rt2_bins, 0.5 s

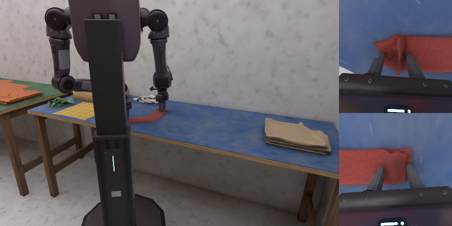R 459 -276 20, 0 0 -100, 87 -49 0, 46. L 301 -12 21, 0 0 -100, 3 -100 0, 46. Base. Camera -1120 -161 576, 93 -10 -35, -10 -99 0

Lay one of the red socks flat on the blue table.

0 132 126 154 128 128 128 147 128 132 154 128 128 128 149 128 128 128
